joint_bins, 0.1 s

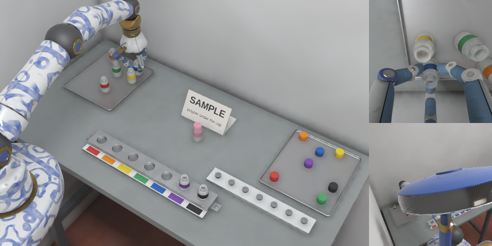R joints -8 70 0 41 0 65 -52, 720 96 41, 9 1 -100, 50 87 6, 25, tips 0 -20 146, 18 10 146, -17 10 146. Torso joints 576. Base. Camera -286 -795 1134, 57 39 -72, 56 -83 0

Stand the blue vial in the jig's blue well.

128 128 128 128 128 128 128 17 128 128 128 128 129 128 128 128 128 128 128 128 128
